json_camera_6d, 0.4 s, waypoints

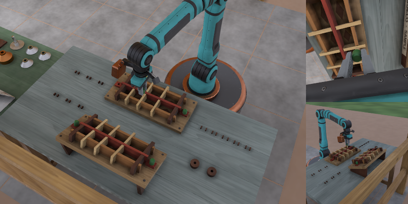R -48 -54 1283, 1 59 81, -48 71 -51, 20. Camera 1175, 0 -59 -81
{"arm": {"position": [-0.048, -0.054, 1.283], "rotation": [0.879, 0.380, -0.289, -0.477, 0.713, -0.514], "gripper": 0.020}}

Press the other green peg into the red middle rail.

{"arm": {"position": [-0.158, -0.138, 1.370], "rotation": [0.879, 0.386, -0.280, -0.477, 0.715, -0.511], "gripper": 0.000}}
